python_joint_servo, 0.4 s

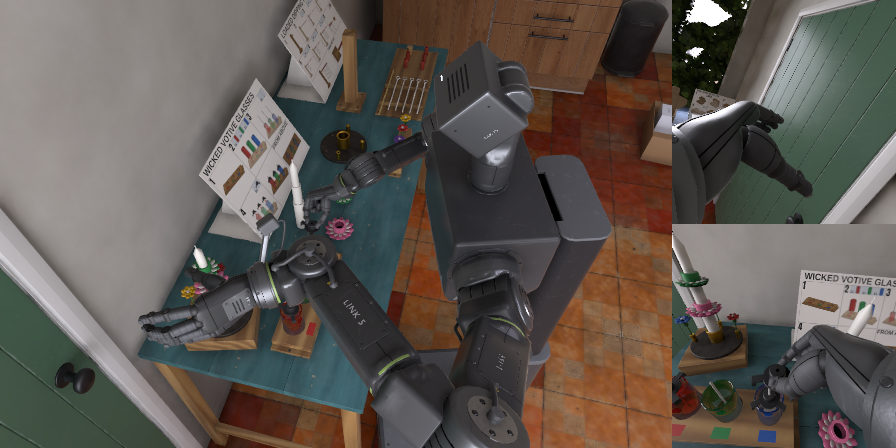R joints -31 47 0 142 11 -56 88, 381 -240 1004, 32 49 -81, 83 -55 0, 9, tips 13 24 104, 13 52 105, 6 38 52, -8 35 47, -18 35 43. L joints -29 124 53 130 38 -77 165, 541 233 1449, 91 -33 -26, -39 -90 -21, 81, tips 13 10 103, 18 -89 104, 3 -89 105, -11 -90 102, -24 -88 86. Torso joints 856. Base. Camera 298 611 2066, 2 -62 -78, -100 3 -5
right.servo_j([-0.533, 0.817, -0.004, 2.472, 0.192, -0.985, 1.535])
right.gripper.move(0.009)
right.move_thumb(0.013, 0.024, 0.104)
right.move_index(0.013, 0.052, 0.105)
right.move_middle(0.006, 0.038, 0.052)
right.move_ring(-0.008, 0.035, 0.047)
right.move_little(-0.018, 0.035, 0.043)
left.servo_j([-0.503, 2.165, 0.919, 2.261, 0.657, -1.338, 2.886])
left.gripper.move(0.081)
left.move_thumb(0.013, 0.010, 0.103)
left.move_index(0.018, -0.089, 0.104)
left.move_middle(0.003, -0.089, 0.105)
left.move_ring(-0.011, -0.090, 0.102)
left.move_little(-0.024, -0.088, 0.086)
torso.move(0.856)
base.move(0.000, 0.000, 0.000)

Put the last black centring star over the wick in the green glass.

right.servo_j([-0.142, 0.792, -0.379, 2.320, 0.328, -0.949, 1.312])
right.gripper.move(0.000)
right.move_thumb(0.014, 0.036, 0.101)
right.move_index(0.015, 0.040, 0.101)
right.move_middle(0.005, 0.038, 0.052)
right.move_ring(-0.008, 0.035, 0.048)
right.move_little(-0.018, 0.034, 0.043)
left.servo_j([-0.502, 2.163, 0.919, 2.263, 0.656, -1.338, 2.886])
